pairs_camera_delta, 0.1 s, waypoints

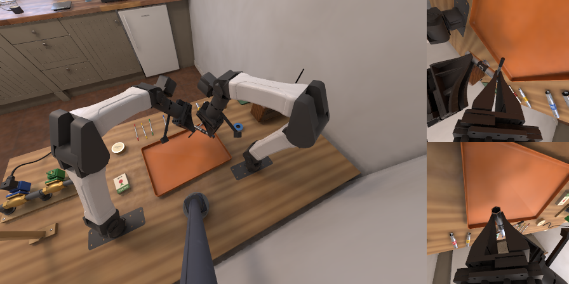R -8 -34 629, -40 53 75, -56 51 -65, 15. L -94 -53 645, 70 32 64, -65 -9 76, 5. Camera 630, 0 -52 -85

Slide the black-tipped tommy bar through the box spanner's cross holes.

R: position x=-1 y=+0 z=+0 rotation rx=+0.0 ry=+0.1 rz=+0.8 grip=-10 | L: position x=+0 y=+0 z=-1 rotation rx=-0.3 ry=-0.6 rz=-0.2 grip=+25
